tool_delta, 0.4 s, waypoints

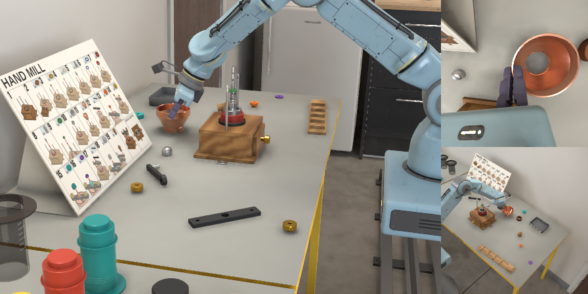R -118 489 1570, -48 88 0, -1 0 100, 3. Base. Camera 1312, 1 35 94, 100 -2 0

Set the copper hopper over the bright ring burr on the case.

R526471346521500461497 B500500500
